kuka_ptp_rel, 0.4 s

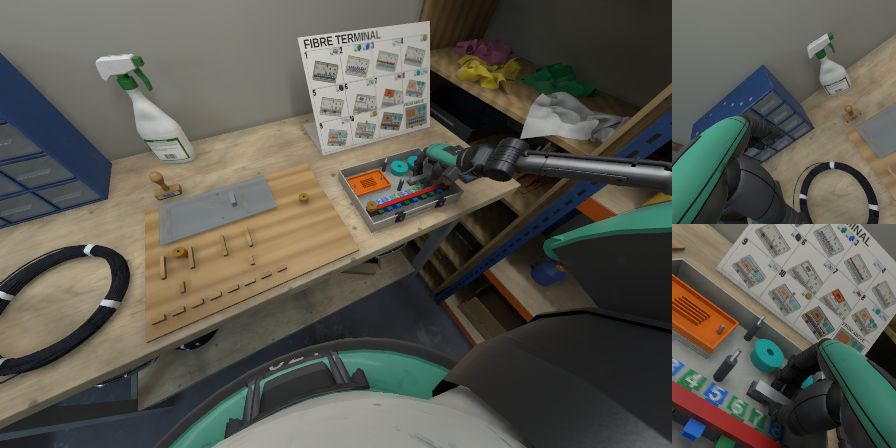R joints 64 93 -88 111 46 -16 43, 472 -402 927, 25 5 -97, 96 13 26, 9, tips 15 34 125, 24 59 126, 6 58 125, -10 42 59, -21 40 54. L joints 93 86 -41 117 89 -105 37, 361 378 1301, 0 -1 -100, -99 -16 0, 96, tips 15 12 123, 21 -106 124, 4 -106 125, -13 -107 122, -28 -104 102. Torso joints 318. Base. Head -18 52. Camera 95 -23 1363, 54 -19 -82, -30 -95 2

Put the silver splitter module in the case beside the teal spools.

R: PTP_REL {A1 0.77, A2 -4.61, A3 4.96, A4 -4.72, A5 23.42, A6 -13.88, A7 -20.90}
R: GRIP(5.8)
R: SET_thumb({thumb_x -0.1, thumb_y -1.2, thumb_z 0.1})
R: SET_ring({ring_x 0.1, ring_y -0.8, ring_z 2.4})
R: SET_little({little_x -0.6, little_y -0.5, little_z 2.5})
L: PTP_REL {A1 0.02, A2 -0.11, A3 0.00, A4 0.00, A5 -0.06, A6 -0.07, A7 0.06}
